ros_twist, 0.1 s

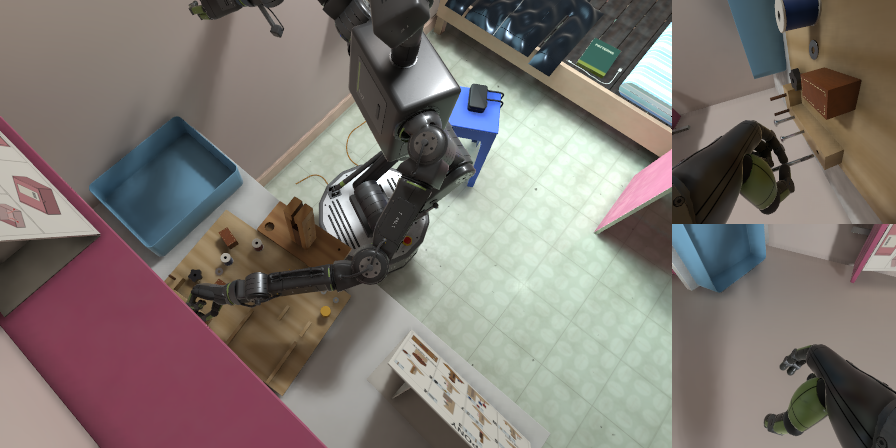R 392 -360 460, 10 -89 -44, 98 17 -11, 66, tips 15 6 125, 24 87 126, 6 88 126, -10 40 66, -21 39 60. L 749 297 93, 81 38 -46, -42 91 1, 0, tips 18 -37 106, 20 -52 108, 7 -43 67, -10 -40 59, -21 -40 54. Base. Camera 473 614 1261, -15 -33 -93, -92 40 1

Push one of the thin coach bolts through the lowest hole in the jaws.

right_twist: {linear: {x: 0.000, y: 0.000, z: 0.000}, angular: {x: 0.00, y: 0.00, z: 0.00}}
right_gripper: {position: 0.066}
right_thumb: {thumb_x: 0.000, thumb_y: 0.000, thumb_z: 0.000}
right_index: {index_x: 0.000, index_y: 0.000, index_z: 0.000}
right_middle: {middle_x: 0.000, middle_y: 0.000, middle_z: 0.000}
right_ring: {ring_x: 0.000, ring_y: 0.000, ring_z: 0.000}
right_little: {little_x: 0.000, little_y: 0.000, little_z: 0.000}
left_twist: {linear: {x: -0.003, y: -0.006, z: 0.070}, angular: {x: 0.00, y: 0.00, z: 0.00}}
left_gripper: {position: 0.000}
left_thumb: {thumb_x: 0.000, thumb_y: 0.000, thumb_z: 0.000}
left_index: {index_x: 0.000, index_y: 0.000, index_z: 0.000}
left_middle: {middle_x: 0.000, middle_y: 0.000, middle_z: 0.000}
left_ring: {ring_x: 0.000, ring_y: 0.000, ring_z: 0.000}
left_little: {little_x: 0.000, little_y: 0.000, little_z: 0.000}
cmd_vel: {linear: {x: 0.000, y: 0.000}, angular: {z: 0.00}}
